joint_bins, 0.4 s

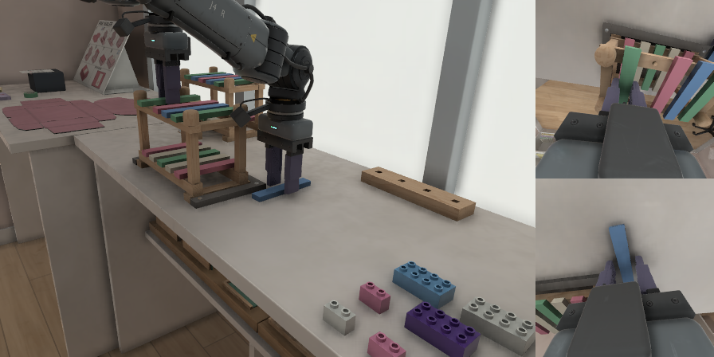R joints -9 3 -15 79 0 -70 13, 334 -165 19, 0 0 -100, 4 -100 0, 38. L joints -18 15 -38 112 -5 -89 45, 231 76 149, 0 0 -100, 0 -100 0, 21. Torso joints 697. Base. Camera -133 -715 308, 58 73 -36, 79 -61 2

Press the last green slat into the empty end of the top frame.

129 128 128 123 128 131 128 0 128 127 128 127 128 128 128 98 128 128 128 128
